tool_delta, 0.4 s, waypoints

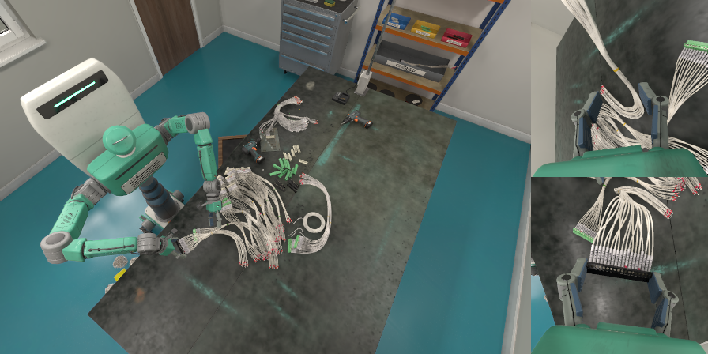R -430 1301 416, 37 91 19, 54 -4 -84, 89. L -282 1372 567, 5 63 -77, -73 55 41, 58. Base. Camera 2312, 0 84 54, 100 1 0

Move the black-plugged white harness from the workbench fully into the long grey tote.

R493515481508496497490 L494514496522508491500 B500500500
